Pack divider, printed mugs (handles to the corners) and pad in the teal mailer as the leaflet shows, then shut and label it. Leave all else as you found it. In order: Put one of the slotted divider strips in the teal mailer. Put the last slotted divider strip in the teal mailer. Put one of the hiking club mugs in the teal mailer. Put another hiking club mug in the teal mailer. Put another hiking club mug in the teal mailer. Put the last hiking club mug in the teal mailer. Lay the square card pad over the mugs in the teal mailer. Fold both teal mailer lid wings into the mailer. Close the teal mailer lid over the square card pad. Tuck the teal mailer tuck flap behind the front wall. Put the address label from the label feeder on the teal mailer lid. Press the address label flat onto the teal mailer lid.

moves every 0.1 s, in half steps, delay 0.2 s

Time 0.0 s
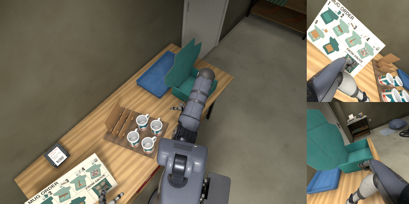C557 R526820448448556564583516554096t515488623i521606624m504606625r487607622l472604602e556724431 L427815306533539586593470478096t515512623i521394624m504394625r487393622l472396602e498825226

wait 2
Li501500500r500511501l500502501
Li502500500m501500500r500542494l502524507
Lm502500500r502564467l506554496
Lr503552448l507561468
Li501500500r502524456l504538454
Ll502512463
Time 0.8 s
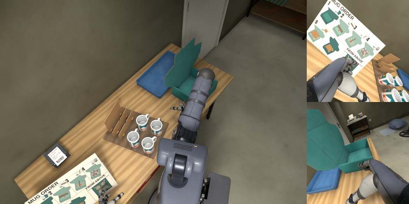C557 R526820448448556564583516554096t515488623i521606624m504606625r487607622l472604602e556724431 L427815306533539586593470478096t515512623i523395624m505394625r488436614l474422609e498825226

Lr500500495l500500483
Lr500499495l501500494
Lr500499496
Ri501500500r500489501l500498501
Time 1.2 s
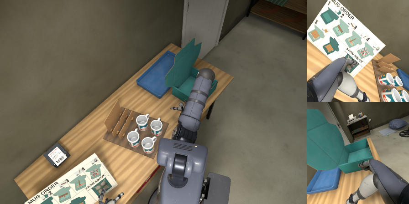C557 R526820448448556564583516554096t515488623i521606624m504606625r487607622l472604602e556724431 L427815306533539586593470478096t515512623i524395624m506394625r490460570l479461562e498825226

Ri502500500m501500500r500458494l502476507
Rm502500500r502436467l506446496
Rm502500500r503449447l507439468
Ri501500500r502476456l504462454
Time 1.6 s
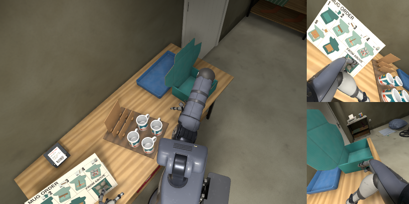C557 R526820448448556564583516554096t515488623i522605624m504606625r487591622l472598605e556724431 L427815306533539586593470478096t515512623i524395624m506394625r490460567l479461559e498825226

Rl502488463
Rl500500483
Rt500501500i500499500m500499500r500501495l501500494 Lt500499500i500501500m500501500
R496502501498504501500t500509501i500488501m500491500 L498490501497502499500t500491501i500512501m500509500
